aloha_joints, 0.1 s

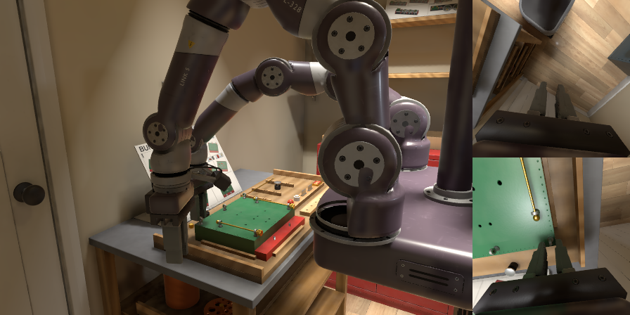R joints -19 54 19 59 0 47 18, 549 -23 97, 0 0 -100, -1 100 0, 20. L joints 17 6 34 113 -1 26 8, 348 275 179, 0 0 -100, -40 92 0, 20. Torso joints 772. Base. Camera -58 684 494, 54 -81 -24, -84 -55 -3
[0.289, 0.112, 0.594, 1.975, -0.010, 0.462, 0.135, 0.22, -0.327, 0.950, 0.329, 1.036, -0.002, 0.826, 0.319, 0.21, 0.772, 0.000, 0.000, 0.000]

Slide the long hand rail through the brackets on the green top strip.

[0.288, 0.111, 0.594, 1.976, -0.011, 0.461, 0.137, 0.22, -0.275, 0.876, 0.356, 1.104, -0.003, 0.806, 0.113, 0.21, 0.772, 0.000, 0.000, 0.000]
